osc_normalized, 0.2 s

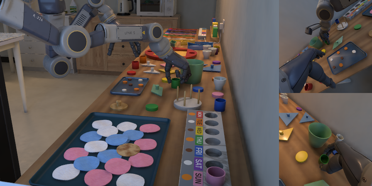R 538 309 32, -8 22 -97, 94 35 0, 32, tips 15 23 125, 24 70 126, 7 70 126, -10 40 66, -21 39 60. L 314 339 122, 0 0 -100, -100 0 0, 96, tips 15 12 123, 21 -106 124, 4 -106 125, -13 -107 122, -28 -104 102. Base. Camera 646 -797 384, -21 91 -35, 97 22 -1

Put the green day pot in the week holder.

[0.000, 0.000, 0.000, 0.000, 0.000, 0.000, 0.67, 0.006, -0.017, -0.006, 0.000, -0.022, 0.000, 0.000, 0.016, 0.002, 0.000, 0.000, 0.000, 0.000, 0.000, 0.000, 0.000, 0.000, 0.000, 0.000, 0.000, 0.000, -1.00, 0.000, 0.000, 0.000, 0.000, 0.000, 0.000, 0.000, 0.000, 0.000, 0.000, 0.000, 0.000, 0.000, 0.000, 0.000, 0.000, 0.000, 0.000]
